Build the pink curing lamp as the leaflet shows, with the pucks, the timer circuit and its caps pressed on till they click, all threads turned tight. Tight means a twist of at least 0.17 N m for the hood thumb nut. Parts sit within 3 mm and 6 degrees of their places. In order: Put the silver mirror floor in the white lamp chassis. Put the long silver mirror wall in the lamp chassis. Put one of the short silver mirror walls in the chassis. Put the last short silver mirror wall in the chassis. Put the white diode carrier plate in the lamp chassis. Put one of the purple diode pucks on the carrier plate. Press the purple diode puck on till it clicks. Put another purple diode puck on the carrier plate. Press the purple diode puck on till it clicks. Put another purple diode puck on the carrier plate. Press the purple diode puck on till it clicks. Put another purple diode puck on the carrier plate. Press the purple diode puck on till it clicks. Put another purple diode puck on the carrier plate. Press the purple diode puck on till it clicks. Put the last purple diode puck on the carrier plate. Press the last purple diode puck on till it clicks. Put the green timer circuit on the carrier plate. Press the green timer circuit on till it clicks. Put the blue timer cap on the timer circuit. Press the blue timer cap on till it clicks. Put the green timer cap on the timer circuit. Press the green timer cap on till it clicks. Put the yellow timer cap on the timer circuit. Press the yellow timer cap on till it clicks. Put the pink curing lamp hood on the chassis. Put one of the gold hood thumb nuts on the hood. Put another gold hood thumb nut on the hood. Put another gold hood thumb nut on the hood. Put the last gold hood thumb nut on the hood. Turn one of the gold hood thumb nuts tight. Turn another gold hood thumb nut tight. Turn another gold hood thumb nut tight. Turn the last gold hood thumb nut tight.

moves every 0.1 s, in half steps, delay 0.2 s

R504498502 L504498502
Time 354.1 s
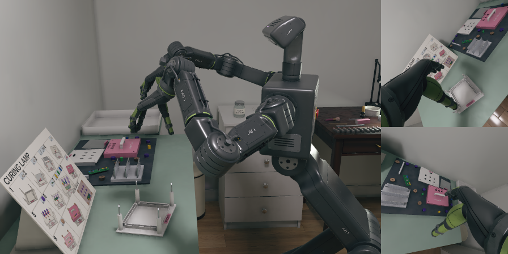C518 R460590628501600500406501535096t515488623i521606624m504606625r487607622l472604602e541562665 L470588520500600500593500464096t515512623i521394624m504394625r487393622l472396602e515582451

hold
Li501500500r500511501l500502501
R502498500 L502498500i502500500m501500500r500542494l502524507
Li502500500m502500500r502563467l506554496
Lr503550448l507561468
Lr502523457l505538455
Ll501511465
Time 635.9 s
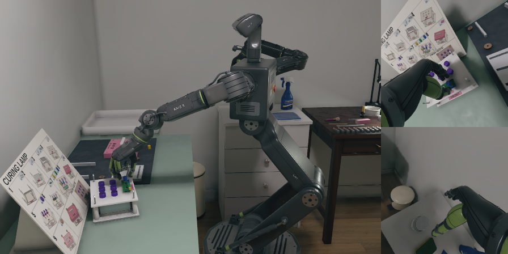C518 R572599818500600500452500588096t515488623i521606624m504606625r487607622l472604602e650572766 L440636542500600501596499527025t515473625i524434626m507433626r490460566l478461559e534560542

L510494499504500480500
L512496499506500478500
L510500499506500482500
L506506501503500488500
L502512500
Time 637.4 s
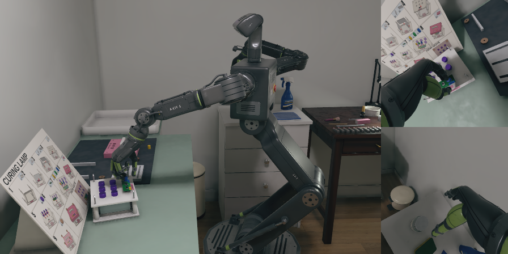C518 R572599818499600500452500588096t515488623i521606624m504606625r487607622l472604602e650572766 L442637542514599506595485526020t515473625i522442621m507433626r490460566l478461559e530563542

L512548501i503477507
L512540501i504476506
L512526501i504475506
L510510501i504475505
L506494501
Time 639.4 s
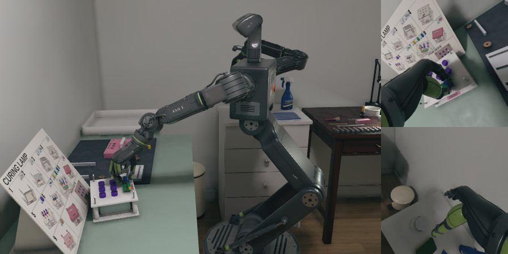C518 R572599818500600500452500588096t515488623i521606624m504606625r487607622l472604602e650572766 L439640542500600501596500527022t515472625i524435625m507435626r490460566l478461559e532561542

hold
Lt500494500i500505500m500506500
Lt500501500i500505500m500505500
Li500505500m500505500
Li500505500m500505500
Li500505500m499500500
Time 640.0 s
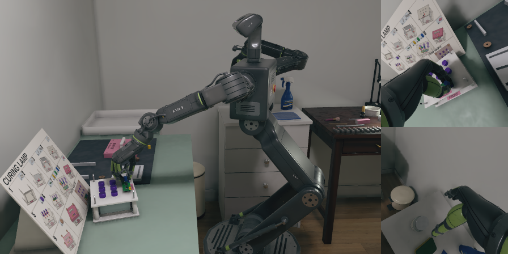C518 R572599818500600500452500588096t515488623i521606624m504606625r487607622l472604602e650572766 L439640543500600501596500527011t515469625i524443626m507443625r490460566l478461559e532561542

Li500505500
Lt501495499i499501499m499503499r500500499
Lt501494499i499501499m500504499r500500497l501500498
hold
L498496500i500503499r500500497l500500497
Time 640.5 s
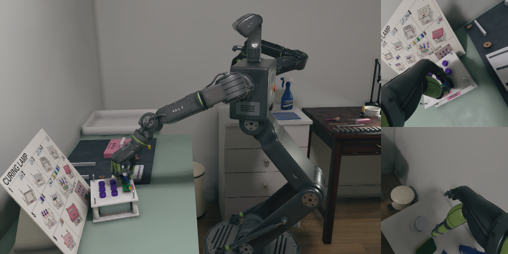C518 R572599818500600500452500588096t515488623i521606624m504606625r487607622l472604602e650572766 L439640543500600501596500527008t515468624i523446625m506445625r490460565l479461559e532561542

L498494500m500503499r500500497
Lt500495499l500499498
L498496502r500499498
Li499502499l500499499
Ll500500499
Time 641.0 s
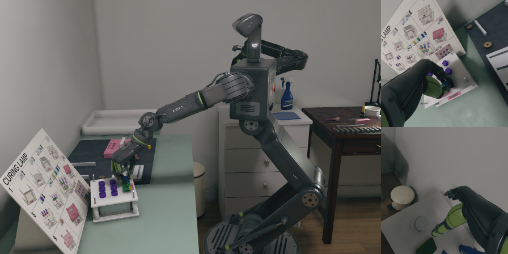C518 R572599817500600500452500588096t515488623i521606624m504606625r487607622l472604602e650572766 L439639542500600501596500527007t515468624i524446625m506446626r490459561l479460555e533561542

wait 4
L498496502
hold
hold
hold
L500502502
L500504502t500496499i500501500
Lt500499500m500501500
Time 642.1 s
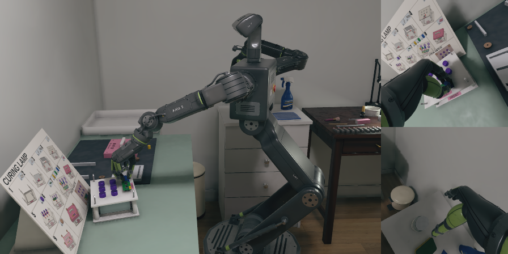C518 R572599817500600500452500588096t515488623i521606624m504606625r487607622l472604602e650572766 L439639542500600501596500527007t515468624i524446625m506445626r490459560l478460554e533561542

Lt500501500i500499500m500499500
Lt500503500i500497500m500497500
Lt500505500i500494500m500495500
Lt500508500i500488500m500487500r500500502l500500502
Lt500503500i500490500m500490500r500500503l501501503
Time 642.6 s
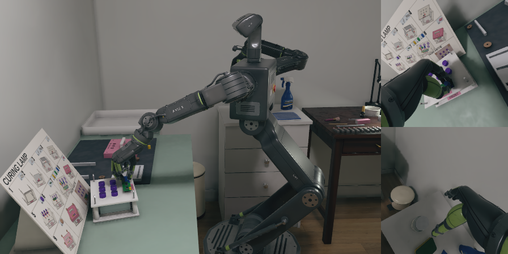C518 R572599817500600500452500588096t515488623i521606624m504606625r487607622l472604602e650572766 L439640542500600501596500527013t515471625i524443625m506442626r490459560l478460554e533561542

L498500502i500494500l501502503
Lt500498500r499500502l500501503
Lr499500502l500500502
L498496502
L498484502r500500502
L500470500r500501501l500500501
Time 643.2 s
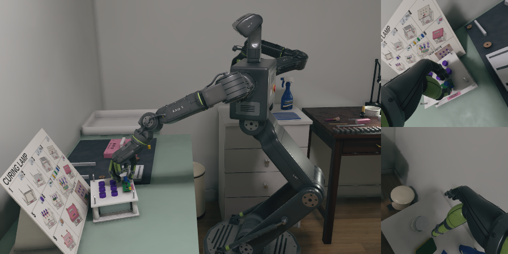C518 R572599818500600500452500588096t515488623i521606624m504606625r487607622l472604602e650572766 L439640542500600501596500527026t515473625i524433625m506433626r490459564l479461559e532561542

L500464500
L498468502
L498482502
L498494502
L498498502
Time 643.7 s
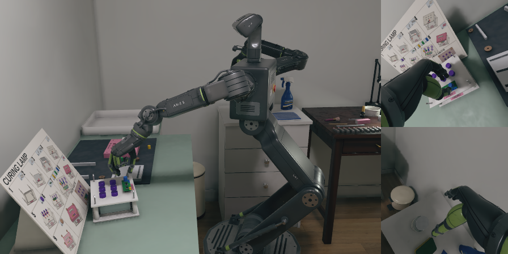C518 R572599818500600500452500588096t515488623i521606624m504606625r487607622l472604602e650572766 L439632542500600501596500527025t515473625i524433625m506433626r490460566l478461560e534559543

hold
L497498506
L491498529
L485500557
L481502583500502500500
L475500598
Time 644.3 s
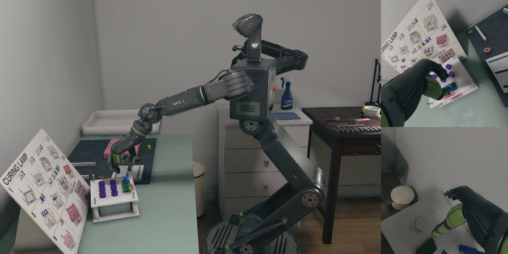C518 R572599817500600500452500588096t515488623i521606624m504606625r487607622l472604602e650572766 L438632547500600501596500527025t515473625i524433625m506433626r490460566l478461560e533560543

L472500610
L472500616
L472500618500502500500
L472498618
L472498620
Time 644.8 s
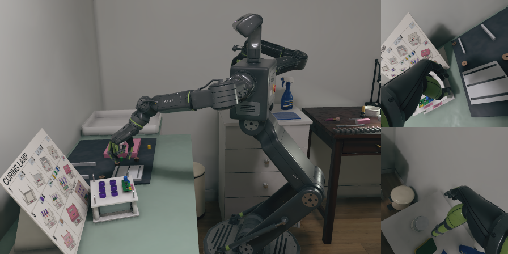C518 R572599818500600500452500588096t515488623i521606624m504606625r487607622l472604602e650572766 L432632575500600501597500526025t515473625i524433625m506433626r490460566l478461560e520574544

L470500618500502500500e417586551
L472502618e418572561
L472502618e420562571
L474508612500502498500
L475516602
